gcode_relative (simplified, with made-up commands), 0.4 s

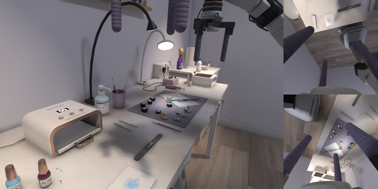R 490 45 292, -1 0 -100, 30 95 -1, 105. L 494 445 372, 0 0 -100, 0 -100 0, 116. Camera 349 713 349, 50 -80 -31, -84 -54 3

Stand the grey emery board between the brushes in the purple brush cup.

T1 G91 G1 X26.9 Y47.9 Z-43.6 A-0.4 B-0.2 C-15.9 S95.8
T2 G91 G1 X-0.4 Y0.5 Z-0.1
